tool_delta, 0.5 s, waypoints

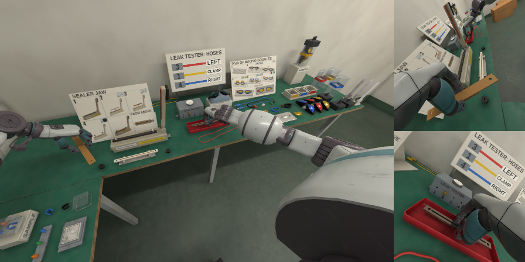R 76 669 691, -7 98 20, -30 -21 93, 10, tips 21 44 153, 34 74 155, 8 75 154. L -559 563 404, 0 100 -1, -67 -1 -74, 22, tips 22 -36 153, 33 -78 155, 10 -79 154. Base. Camera 706, 0 74 67, 100 0 0

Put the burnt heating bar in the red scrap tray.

R500497511500500500490t502522492i498488496m499489495 L500500500500500500485t504475492i498514496m499510495 B500500500
